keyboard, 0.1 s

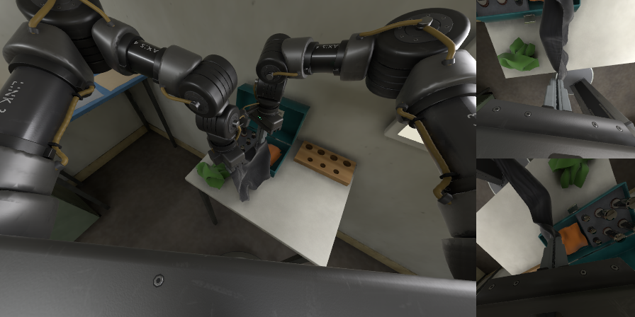R 84 482 426, -4 100 -7, -60 3 80, 2. L -25 462 288, 8 100 3, 60 -3 -80, 2. Base. Head 5 55. Camera 691, 0 82 57, 100 0 0

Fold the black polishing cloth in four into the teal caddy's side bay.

R> d2 r10 w1 e1 x2 L> a1 r10 e1 x1
